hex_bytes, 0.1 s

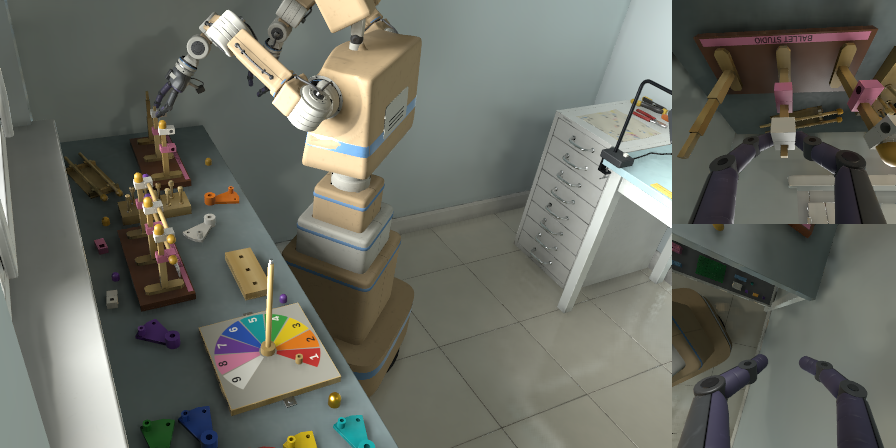R -196 869 1968, -33 93 16, -61 -34 72, 35, tips 0 -27 146, 0 25 146. L -467 863 1724, -53 82 -21, 41 3 -91, 17, tips 0 17 144, 0 -16 145. Base. Camera 1051, 5 58 81, 100 -9 0

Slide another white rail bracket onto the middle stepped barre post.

800800800800800800B86800800800800800800800800800800800800DD98008288018007D8801800800800
